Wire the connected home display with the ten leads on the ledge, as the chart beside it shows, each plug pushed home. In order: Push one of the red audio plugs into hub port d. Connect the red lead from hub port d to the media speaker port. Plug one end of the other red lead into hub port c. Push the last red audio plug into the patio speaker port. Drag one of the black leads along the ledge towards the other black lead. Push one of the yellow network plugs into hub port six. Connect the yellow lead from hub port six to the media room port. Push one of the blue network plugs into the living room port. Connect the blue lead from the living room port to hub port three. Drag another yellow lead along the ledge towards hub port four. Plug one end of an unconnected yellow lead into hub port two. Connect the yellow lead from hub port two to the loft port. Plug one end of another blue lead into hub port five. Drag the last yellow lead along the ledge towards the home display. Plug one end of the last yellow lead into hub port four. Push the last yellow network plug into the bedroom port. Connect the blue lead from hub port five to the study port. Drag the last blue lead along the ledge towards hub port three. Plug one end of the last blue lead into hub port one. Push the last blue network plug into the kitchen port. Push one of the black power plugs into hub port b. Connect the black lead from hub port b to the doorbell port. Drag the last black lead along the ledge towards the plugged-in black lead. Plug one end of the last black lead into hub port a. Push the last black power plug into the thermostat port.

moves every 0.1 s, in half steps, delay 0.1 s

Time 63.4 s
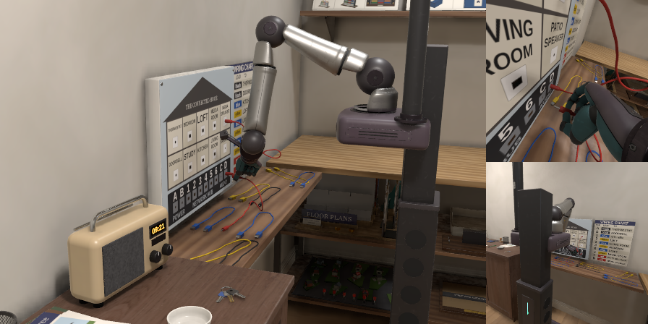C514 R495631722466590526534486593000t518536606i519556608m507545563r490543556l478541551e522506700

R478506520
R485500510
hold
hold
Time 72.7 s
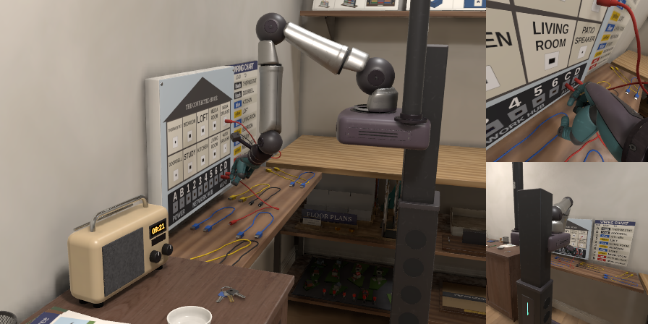C514 R492630705455589498479491597012t517528606i517567608m507544574r490540566l478539559e523502694

R516512461496452496500
R515514465496452496500
R516514467496450496500
R515514468498450494500
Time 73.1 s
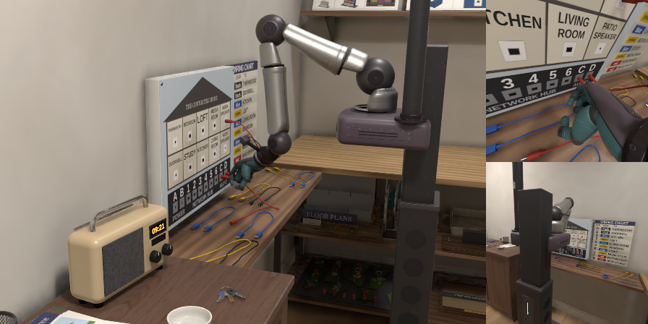C514 R494633697461591483449494586012t517528606i517567608m507544574r490540566l478539559e523503697

R515512468498450494500
R515512468498452494500
R513514467498454494500
R513518467499456496500
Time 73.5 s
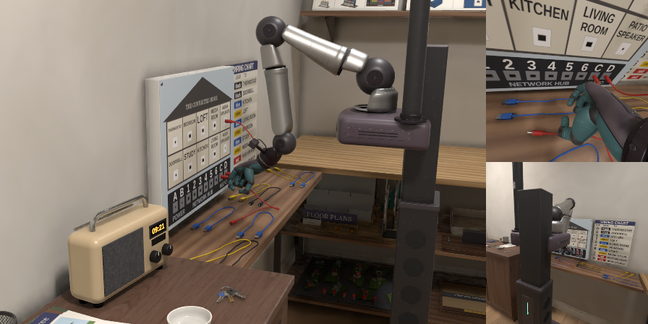C514 R496635691470592473429497571012t517528606i517567608m507544574r490540566l478539559e523504700

R509522468499462496500
R506530468499468496500
R502534472500478497500
R498534477499486499500
